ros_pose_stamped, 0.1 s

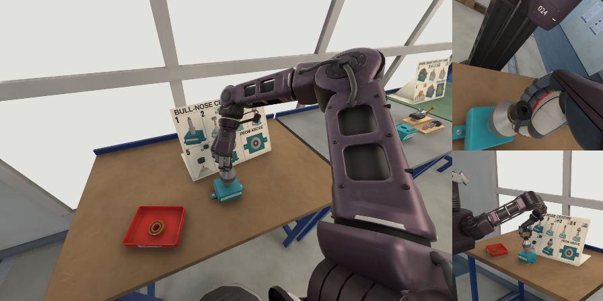R 439 -154 164, 0 0 -100, -78 63 0, 28, tips 13 19 104, 20 59 105, 5 59 105, -8 34 55, -18 33 50. Base. Camera 129 -32 525, 69 -26 -67, -36 -93 0
pose: {position: {x: 0.4390, y: -0.1544, z: 0.1639}, orientation: {x: 0.432, y: -0.902, z: 0.000, w: 0.002}}
gripper: {position: 0.0276}
thumb: {thumb_x: 0.0128, thumb_y: 0.0186, thumb_z: 0.1042}
index: {index_x: 0.0200, index_y: 0.0590, index_z: 0.1050}
middle: {middle_x: 0.0052, middle_y: 0.0587, middle_z: 0.1052}
ring: {ring_x: -0.0084, ring_y: 0.0342, ring_z: 0.0554}
little: {little_x: -0.0183, little_y: 0.0332, little_z: 0.0496}
base: {forward: 0.0000, left: 0.0000, turn_left: 0.000}

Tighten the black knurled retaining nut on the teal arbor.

pose: {position: {x: 0.4391, y: -0.1552, z: 0.1635}, orientation: {x: 0.424, y: -0.906, z: 0.000, w: 0.002}}
gripper: {position: 0.0214}
thumb: {thumb_x: 0.0128, thumb_y: 0.0200, thumb_z: 0.1042}
index: {index_x: 0.0200, index_y: 0.0551, index_z: 0.1050}
middle: {middle_x: 0.0052, middle_y: 0.0554, middle_z: 0.1052}
little: {little_x: -0.0179, little_y: 0.0333, little_z: 0.0490}
base: {forward: 0.0000, left: 0.0001, turn_left: 0.000}
